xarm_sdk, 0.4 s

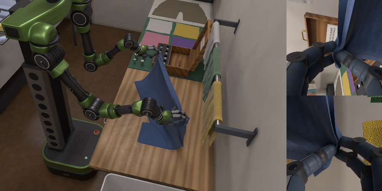R 811 -231 1105, 93 32 -20, 18 8 98, 0, tips 0 -5 144, 12 15 145, -12 8 149. L 577 340 1103, 91 38 -15, -14 -6 -99, 0, tips 0 10 145, 12 -5 147, -12 -5 147. Base. Camera 671 -1117 2128, -8 70 -71, 98 19 9
right.set_servo_cartesian([811.2, -230.5, 1104.5, 101.5, 0.9, 109.0])
right.set_gripper_position(0)
right.move_thumb(0.0, -5.5, 143.9)
right.move_index(11.5, 15.3, 145.2)
right.move_middle(-11.5, 7.8, 148.5)
left.set_servo_cartesian([576.7, 340.2, 1103.2, -98.7, -0.2, -67.7])
left.set_gripper_position(0)
left.move_thumb(0.0, 9.7, 144.6)
left.move_index(11.5, -4.7, 146.7)
left.move_middle(-11.5, -5.0, 147.3)
base.move(0.0, 0.0, 0.0)

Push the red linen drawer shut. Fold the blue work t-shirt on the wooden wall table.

right.set_servo_cartesian([810.4, -259.2, 1154.1, 100.4, 0.3, 104.9])
right.move_thumb(0.0, 17.3, 130.4)
right.move_index(11.5, 1.1, 139.5)
right.move_middle(-11.5, -16.4, 135.9)
left.set_servo_cartesian([628.9, 330.5, 1153.8, -97.8, 0.0, -73.1])
left.move_thumb(0.0, -15.2, 130.8)
left.move_index(11.5, 15.2, 135.9)
left.move_middle(-11.5, 16.2, 136.1)
base.move(0.2, 0.0, 0.0)
